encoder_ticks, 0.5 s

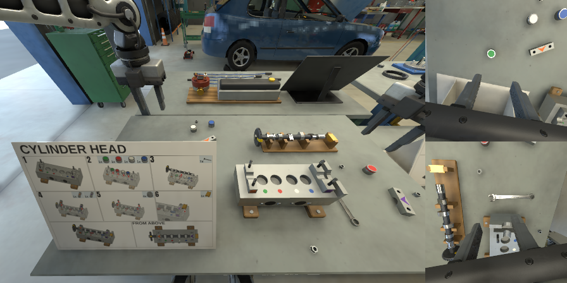R joints 136 82 -126 107 -81 98 -82, 367 -418 225, -1 1 -100, -97 -26 0, 50. L joints 123 32 -123 87 -61 79 -137, 493 183 239, 0 0 -100, 0 -100 0, 50. Torso joints 425. Base. Head 0 47. Camera 120 0 478, 68 0 -73, 0 -100 0
3594,2980,618,3262,1127,3162,1119,50,3450,2411,643,3033,1356,2949,494,50,425,0,0,2048,2048,2583

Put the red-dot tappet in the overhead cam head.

3554,3015,581,3224,1073,3100,1047,50,3265,2432,613,3043,1215,2789,517,50,425,0,0,2048,2048,2582
